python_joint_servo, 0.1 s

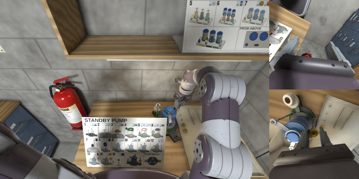R joints 11 23 22 81 1 53 143, 494 -269 186, 1 1 -100, 44 -90 0, 36. L joints 69 -11 25 134 0 32 -52, 136 386 178, 0 -1 -100, -30 95 -1, 94. Torso joints 769. Base. Camera 24 1 769, 72 1 -69, 1 -100 0
right.servo_j([0.187, 0.405, 0.391, 1.413, 0.011, 0.922, 2.496])
right.gripper.move(0.036)
left.servo_j([1.208, -0.197, 0.442, 2.342, 0.004, 0.562, -0.909])
left.gripper.move(0.094)
torso.move(0.769)
base.move(0.000, 0.000, 0.000)

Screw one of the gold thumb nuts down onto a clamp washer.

right.servo_j([0.185, 0.408, 0.391, 1.410, 0.009, 0.925, 2.037])
right.gripper.move(0.041)
